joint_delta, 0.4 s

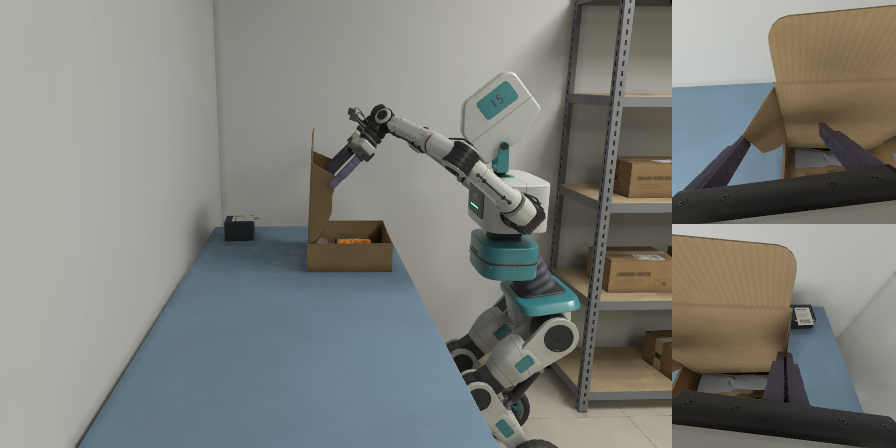R joints 126 20 -93 70 -99 86 58, 649 -138 304, 70 -10 -71, -15 -99 -1, 2. L joints 130 20 -101 70 -93 82 58, 651 144 299, 69 11 -72, 16 -99 1, 121. Torso joints 200. Base. Camera 667 2005 611, -2 -97 -24, -100 2 0

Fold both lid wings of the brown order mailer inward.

R500501499503498498502502 L500498499500500500502492 B500500500
